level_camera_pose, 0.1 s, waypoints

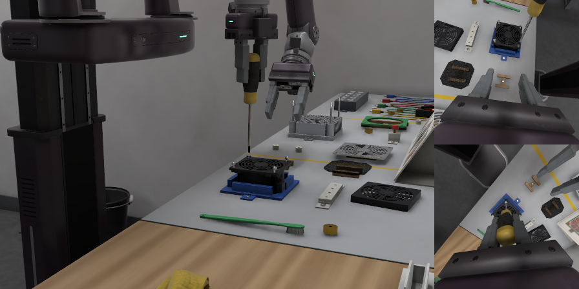R 67 127 1129, -1 100 0, 85 1 52, 30. L 148 221 1239, -26 74 -62, -92 1 40, 55. Base. Camera 1163, 0 23 97, 100 0 0
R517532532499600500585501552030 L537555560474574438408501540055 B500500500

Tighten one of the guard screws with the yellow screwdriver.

R516532532499600500509500600000 L537555560474575439408501540055
